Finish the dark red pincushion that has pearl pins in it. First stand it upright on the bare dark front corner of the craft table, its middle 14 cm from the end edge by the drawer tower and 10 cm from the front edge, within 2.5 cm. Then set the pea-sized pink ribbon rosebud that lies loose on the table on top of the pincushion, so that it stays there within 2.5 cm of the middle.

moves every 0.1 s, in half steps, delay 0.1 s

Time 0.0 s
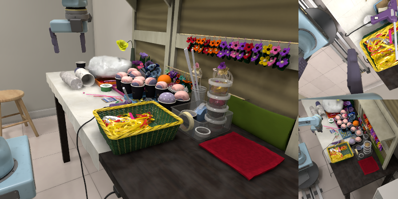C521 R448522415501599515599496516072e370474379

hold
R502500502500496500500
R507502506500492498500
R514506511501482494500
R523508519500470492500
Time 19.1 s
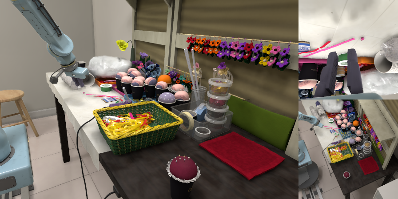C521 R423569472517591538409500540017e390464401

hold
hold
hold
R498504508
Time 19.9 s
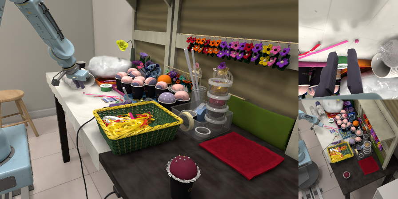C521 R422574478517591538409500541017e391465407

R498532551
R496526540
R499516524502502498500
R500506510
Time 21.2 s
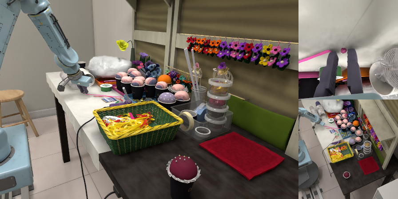C521 R422584489519590539410500543017e393472424

R500500500500500500491
hold
hold
R500500500500500500497
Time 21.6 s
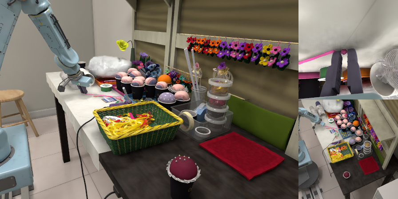C521 R422584489519590539410500543009e393472424

hold
hold
R500498500
R500490500
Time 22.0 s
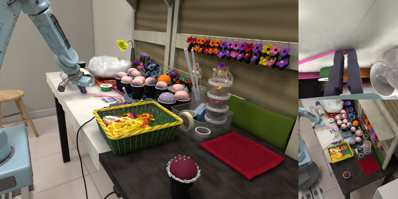C521 R422584489519590538410500543007e393472424

R500480500
R500462500
R500452500
R500458498
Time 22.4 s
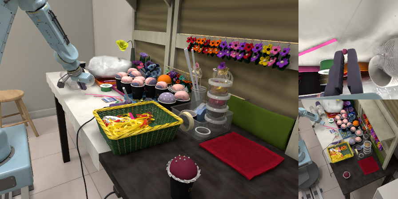C521 R422578489519590539410500543007e392470421

R500472500
R500486500
R500496500
hold
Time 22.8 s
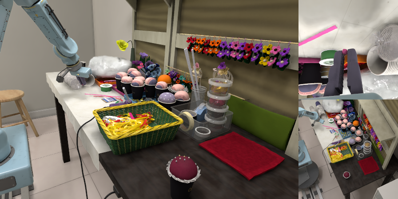C521 R422572489519590539410500543007e391468416

hold
R504496493500502502500
R508490481498504502500
R518480465498508502500
R526470452498514502500
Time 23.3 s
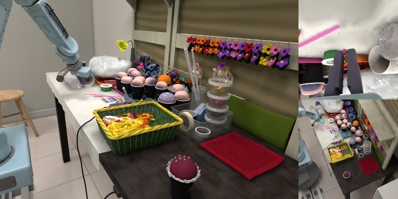C521 R423571487518591538410500544007e391467414

R536458436497520504500
R541452423497522505500
R544448415497522505500
R544446415495524503500
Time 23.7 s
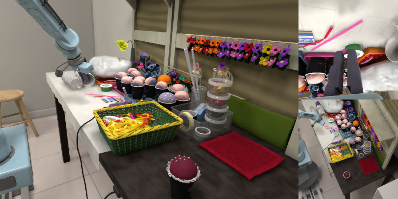C521 R430563474521592533417498556007e388464402

R547446414495524503500
R547448412497524504500
R547454412497524504500
R549456412496524501500
